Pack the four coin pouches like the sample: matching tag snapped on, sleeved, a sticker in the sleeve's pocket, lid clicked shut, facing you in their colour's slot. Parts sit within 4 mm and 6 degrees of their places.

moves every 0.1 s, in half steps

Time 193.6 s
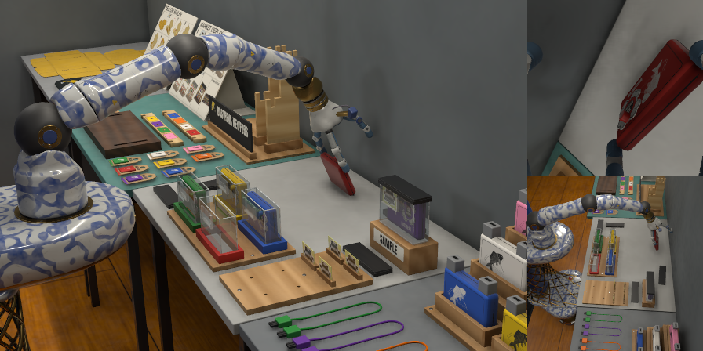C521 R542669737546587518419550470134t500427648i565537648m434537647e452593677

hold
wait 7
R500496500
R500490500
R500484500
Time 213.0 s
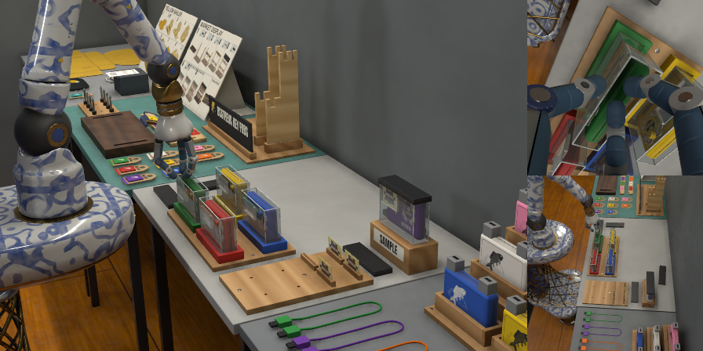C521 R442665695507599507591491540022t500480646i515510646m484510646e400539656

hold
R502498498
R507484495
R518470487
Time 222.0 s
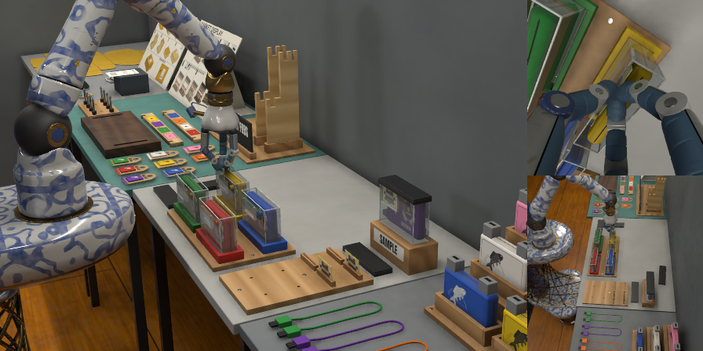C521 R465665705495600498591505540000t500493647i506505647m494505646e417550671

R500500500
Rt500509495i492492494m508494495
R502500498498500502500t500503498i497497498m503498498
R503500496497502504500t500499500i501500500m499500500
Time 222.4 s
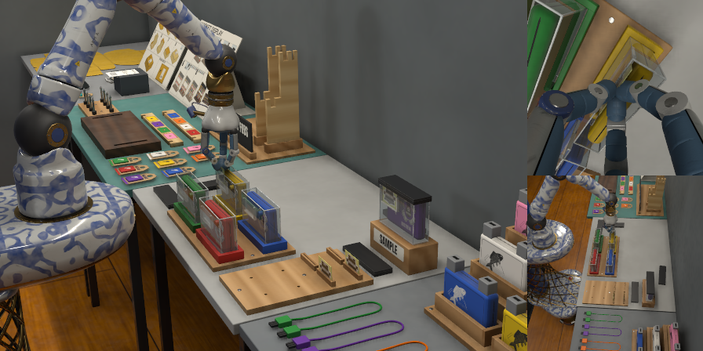C521 R465665705495600497591506540000t500493647i506505647m494505646e417550671

Rt500499500i501501500m499501500
R502498498t500499500i502501500m498501500
Rt500498500i502501500
Rt500494500i505502500m495502500
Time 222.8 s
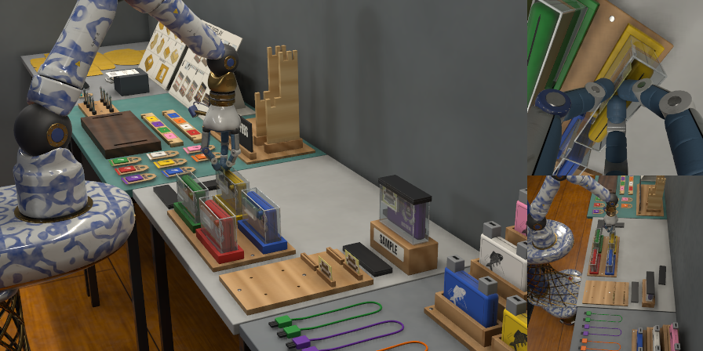C521 R466665705494600497592507540005t500490647i508507647m491507647e417551671

Rt500489499i509504500m490504500
Rt500488499i511505500m489505500
Rm492504500
Ri505502500m496502500
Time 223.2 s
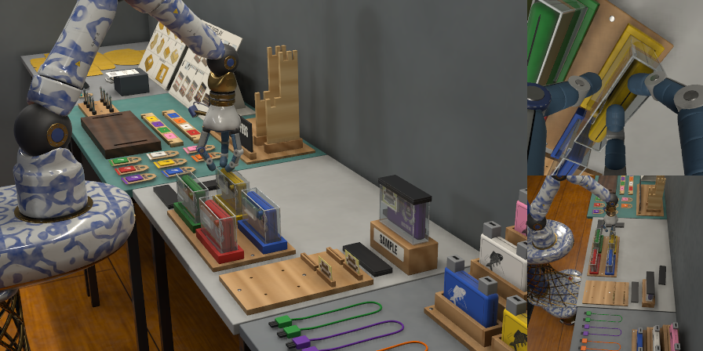C521 R466665705494600497592507540028t500477647i518512647m481511646e417551671

R500496498
R506482491
R516468478
R539466452
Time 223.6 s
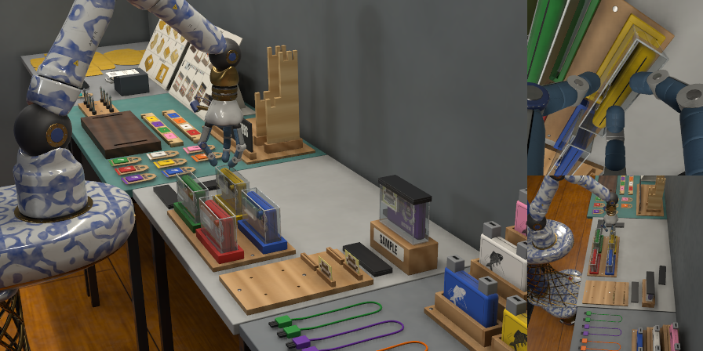C521 R468660701494600497592507540030t500477647i520512647m480512646e417549669

R560472425500500498500
R573478409
R576484401500500498500
R578492400500500498500
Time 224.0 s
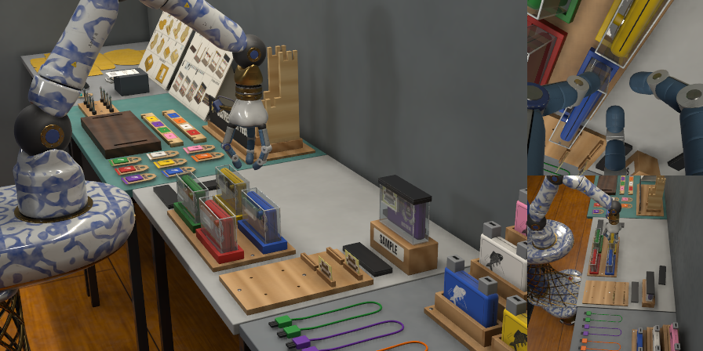C521 R485656680495600498592505540030t500477647i520512647m480512647e422549661

R578496400500500498500
R578500402501500496500
R578502400
R578504400500500498500
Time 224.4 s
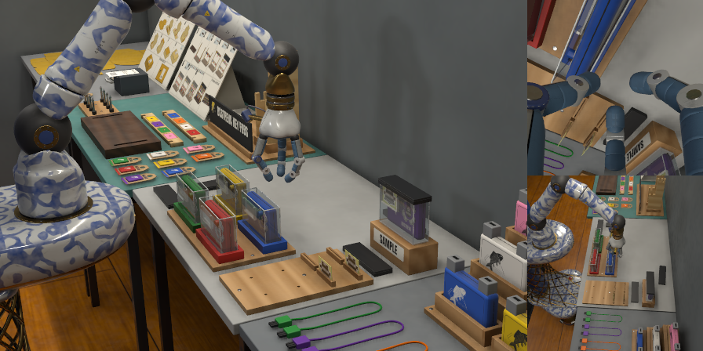C521 R502656658496600499592504540030t500477647i520512647m480512647e432553654

R578508400501500496500
R578512400
R576516401501500496500
R576524403
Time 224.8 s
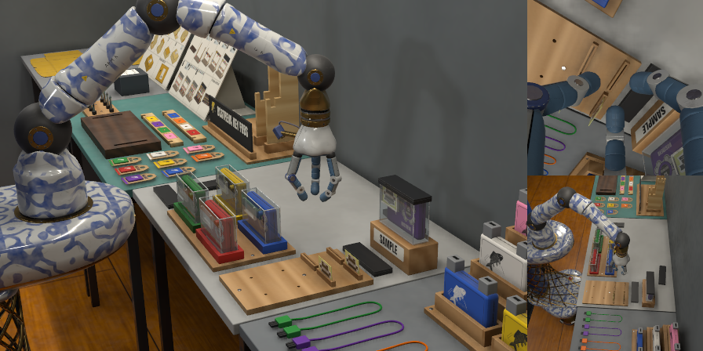C521 R517658638497600499592503540030t500477647i520512647m480512647e445563644

R575532405501500496500
R570544411
R562552423501500496500
R541552448
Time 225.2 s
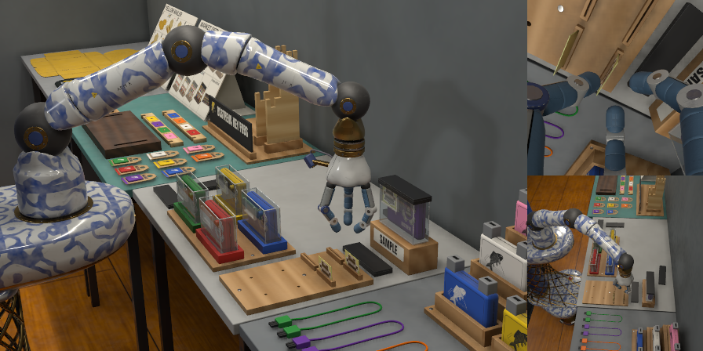C521 R534669617498600500592501540030t500477647i520512647m480512647e457581633

R520546477
R509526495
hold
R500500500
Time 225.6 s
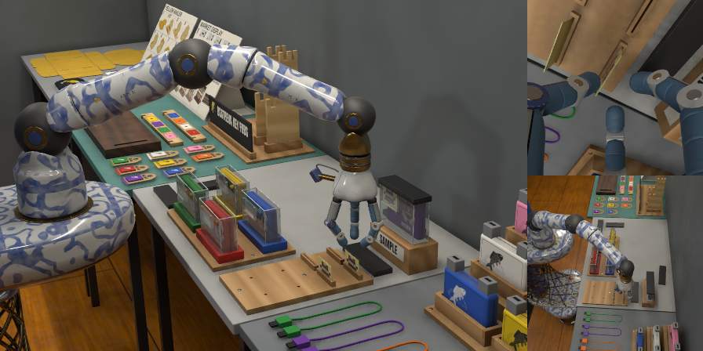C521 R536674615499600500592501540030t500477647i520512647m480512647e460587631

hold
R500502500t500503500i497498500m502499500
R500508498500502498500t500505500i495497500m504497500
R501516496t500505500i495497500
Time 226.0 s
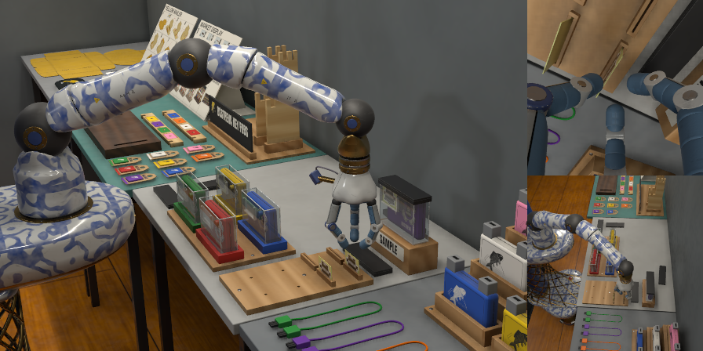C521 R536675615500600500592500539024t500480647i517510647m482510647e460587631

R499522496t500505500i495497500m504497500
R499524496t500505500i495497500m504498500
R498522498t500505500i495497500m504498500
R498516498t500505500i495497499m505498500
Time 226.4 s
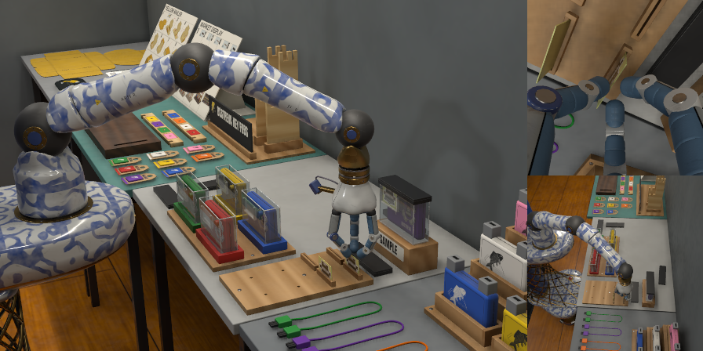C521 R536680614500600500592500539012t500486647i511507647m487507647e461589630

R498510498t500505500i495497499m505498500
R498504500t500505500i495497500m505497500
R498502500t500505500i496497500m505497500
Rt500500499i501500500m505497500
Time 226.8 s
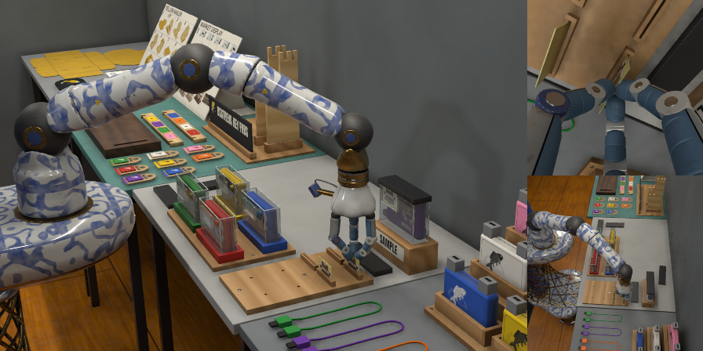C521 R535681614500600500592500539002t500491647i507505647m492505647e461589630

R498502500t500499499i501500499m505497499
R498504500t500505498i494496497m505497497
Rt500510496i489493494m508494493
R500502500t500512495i485491492m511493492
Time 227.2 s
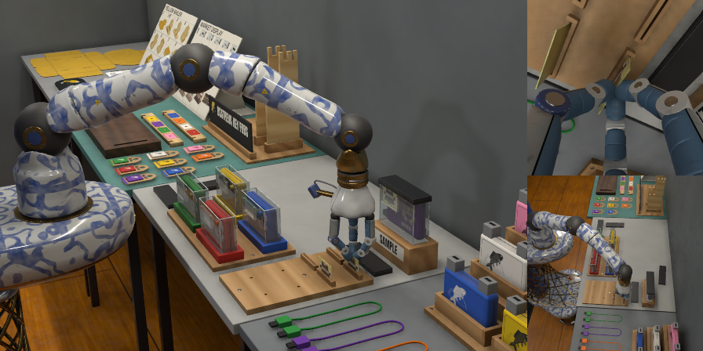C521 R535682614500600500592500539000t500492646i506504647m494504646e461589630

R500504500m511493492
hold
hold
R498480500i488492492
R495454503
